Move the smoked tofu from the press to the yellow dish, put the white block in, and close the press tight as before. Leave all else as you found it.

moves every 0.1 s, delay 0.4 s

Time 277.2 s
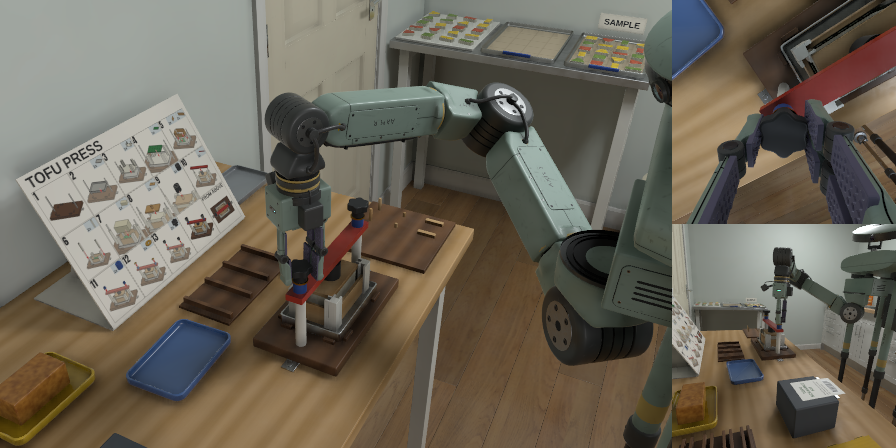C532 R490656461500600500588500548035e568611503

hold
R500500500500502500515
hold
hold
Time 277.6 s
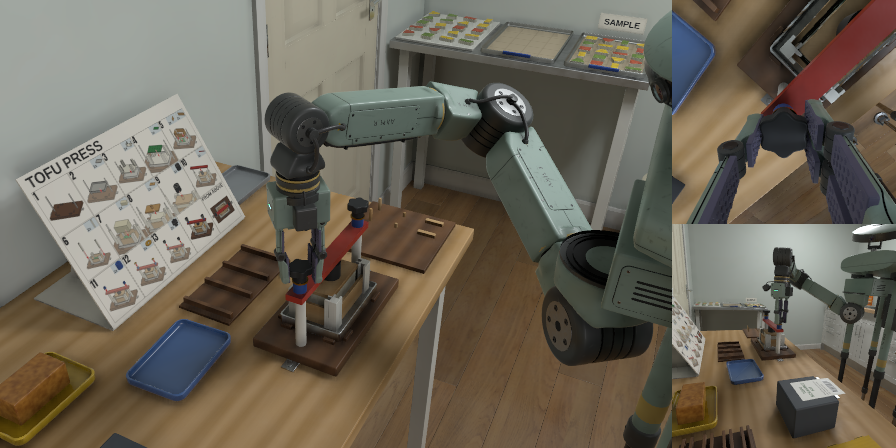C532 R490656461500600500596500529035e568611503

hold
hold
hold
R500495500
R500487500
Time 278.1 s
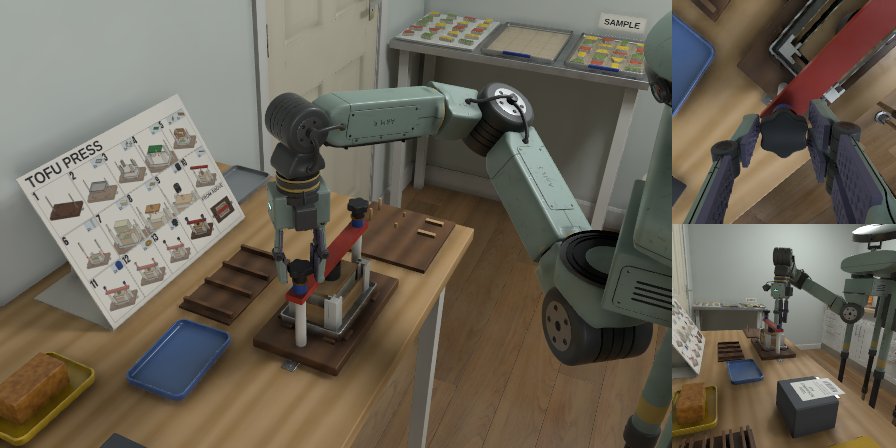C532 R490656461500600500596500528046e568611503

R501476499
R502469498
R506465497500500500535
R513465494
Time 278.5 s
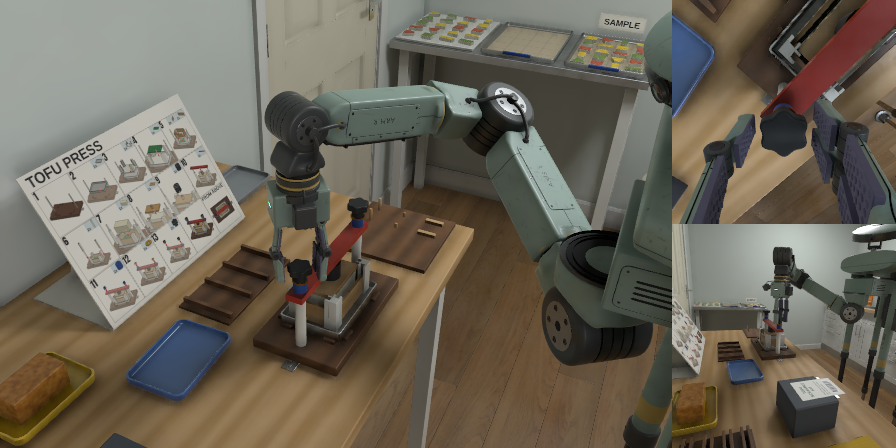C532 R490654461500600500596500528050e568611502

R517467492
R518471491e509489496
R516477492e507492497
R513483494
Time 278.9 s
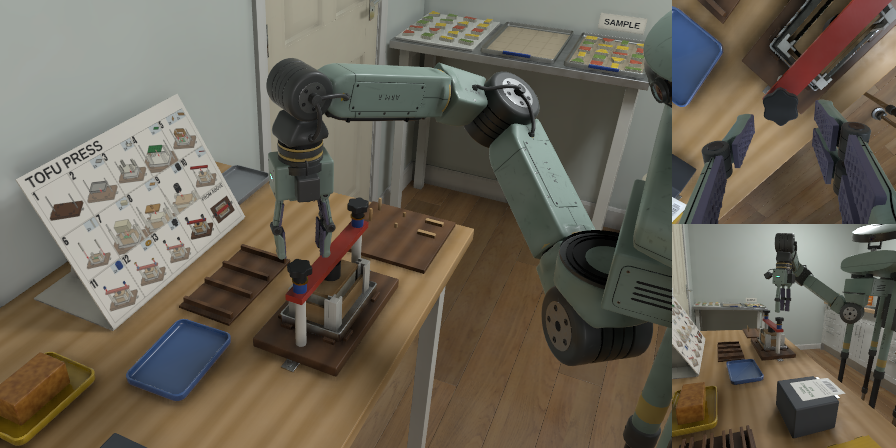C532 R491642460500600500596500528054e569606500

R507490496
R503495498
hold
hold
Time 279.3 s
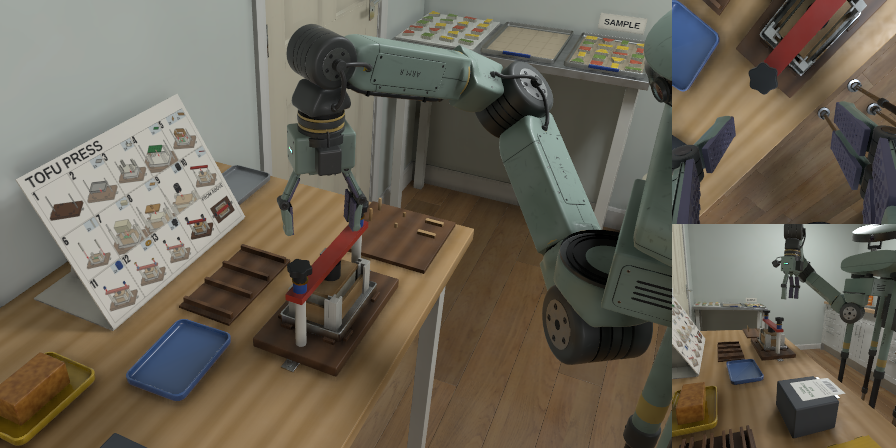C532 R499630457500600500596500528085e573600498

hold
hold
hold
hold
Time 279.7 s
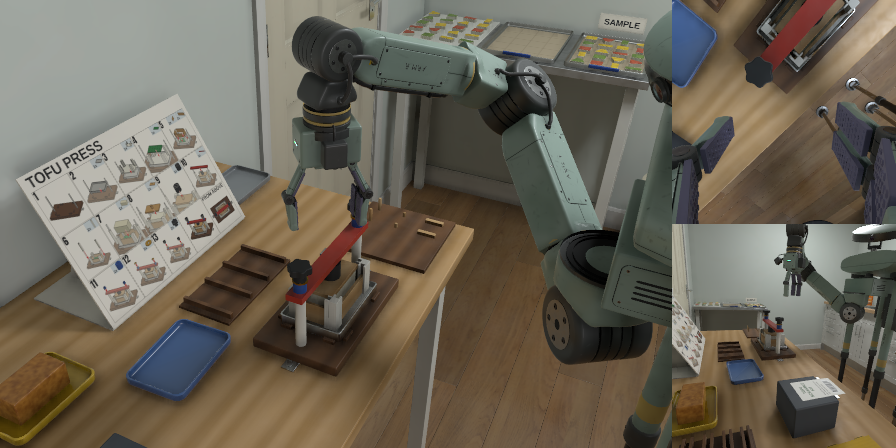C532 R500628456500600500596500528085e574599497

hold
hold
hold
hold
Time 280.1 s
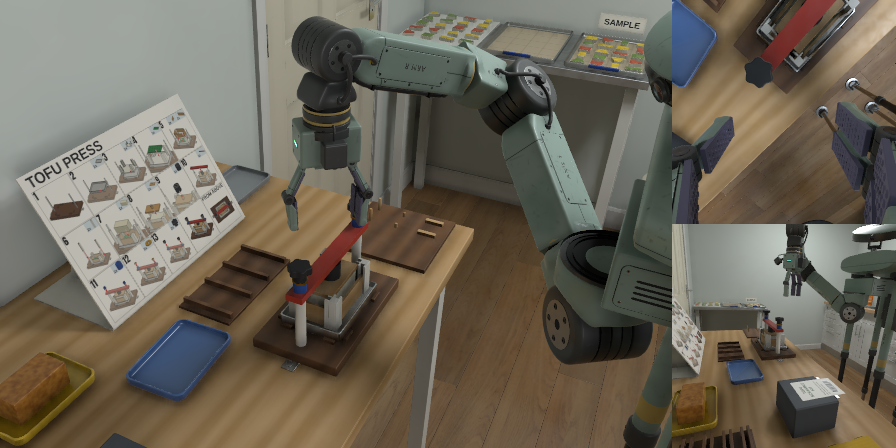C532 R500628456500600500596500528085e574599497

hold
hold
hold
hold
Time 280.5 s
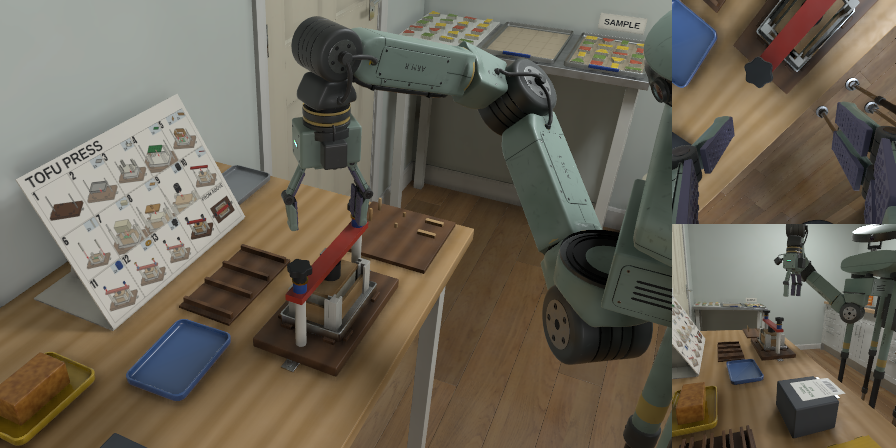C532 R500628456500600500596500528085e574599497

done
